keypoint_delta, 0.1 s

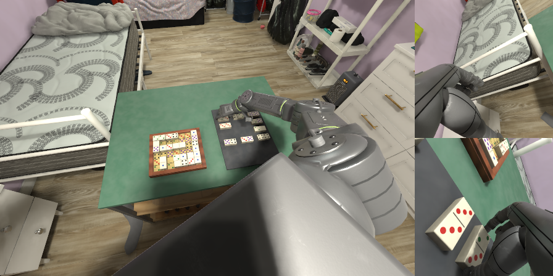R 87 670 565, -5 93 37, -99 0 -15, 36, tips 12 6 104, 12 73 105, 6 36 55, -8 33 50, -18 33 45. L -516 282 36, 0 100 0, 57 0 -82, 81, tips 13 10 103, 18 -89 104, 3 -90 105, -11 -90 102, -24 -88 86. Base. Head -35 57. Camera 1416, 0 84 55, 100 0 0

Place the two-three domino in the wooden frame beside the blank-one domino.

R500491500485501498514501502t501514500i501487499m500500499r500500499l500500499 L500500500500500500500500500 B500500500
